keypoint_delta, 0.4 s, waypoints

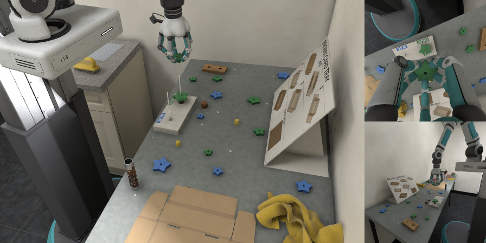R -57 537 1023, 0 100 0, 100 0 -4, 35, tips 0 -25 146, 25 -8 145, 15 21 145, -15 21 146, -24 -8 146. Base. Camera 1568, -5 64 77, 100 7 0

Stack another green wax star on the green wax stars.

R499601500515500498485500500t500504498i495500499m497496498r504495498l506502497 B500500500
